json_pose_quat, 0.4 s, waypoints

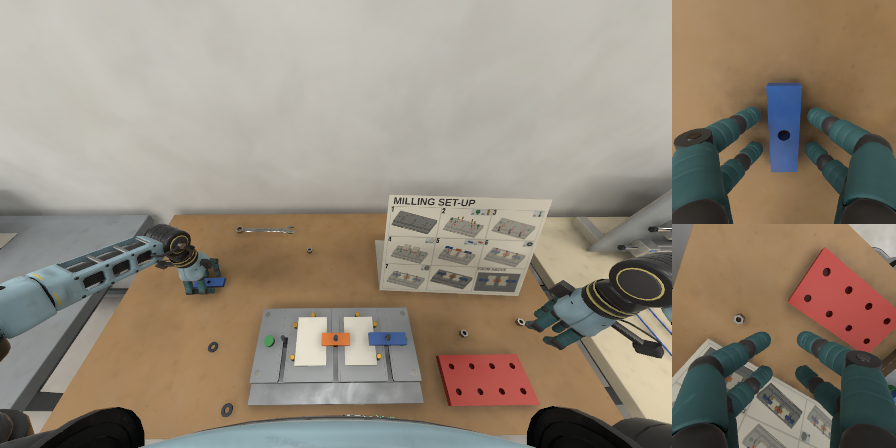R 271 -449 159, 0 0 -100, -57 82 0, 22, tips 19 -19 131, 19 19 131, -19 19 131, -19 -19 131. L 445 398 15, 0 0 -100, 100 4 0, 41, tips 19 28 130, 19 -28 131, -19 -29 131, -19 29 131. Base. Head 0 50. Camera 129 0 668, 65 0 -76, 0 -100 0
{"right": {"position": [0.271, -0.449, 0.159], "rotation": [0.002, 0.298, -0.954, -0.001], "gripper": 0.022, "thumb": [0.019, -0.019, 0.131], "index": [0.019, 0.019, 0.131], "middle": [-0.019, 0.019, 0.131], "ring": [-0.019, -0.019, 0.131]}, "left": {"position": [0.445, 0.398, 0.015], "rotation": [0.001, -0.693, -0.721, -0.001], "gripper": 0.041, "thumb": [0.019, 0.028, 0.130], "index": [0.019, -0.028, 0.131], "middle": [-0.019, -0.029, 0.131], "ring": [-0.019, 0.029, 0.131]}, "base": [0.000, 0.000, 0.000], "head": [-0.001, 0.868]}

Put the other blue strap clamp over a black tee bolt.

{"left": {"position": [0.445, 0.398, 0.014], "gripper": 0.018, "thumb": [0.019, 0.017, 0.130], "index": [0.019, -0.016, 0.131], "middle": [-0.019, -0.017, 0.131], "ring": [-0.019, 0.017, 0.131]}}
